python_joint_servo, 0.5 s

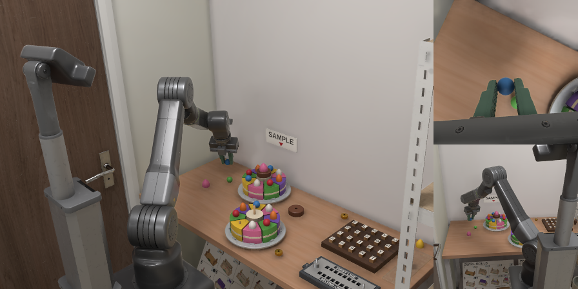R joints -36 55 63 -2 41 5, 662 358 76, 29 19 -94, 53 -85 0, 24. Torso joints 493. Base. Camera -555 -1050 999, 58 70 -41, 75 -66 -7
arm.servo_j([-0.636, 0.962, 1.105, -0.032, 0.721, 0.095])
arm.gripper.move(0.024)
torso.move(0.493)
base.move(0.000, 0.000, 0.000)

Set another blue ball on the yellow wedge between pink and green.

arm.servo_j([-0.538, 0.731, 1.465, 0.123, 0.604, -0.299])
arm.gripper.move(0.000)
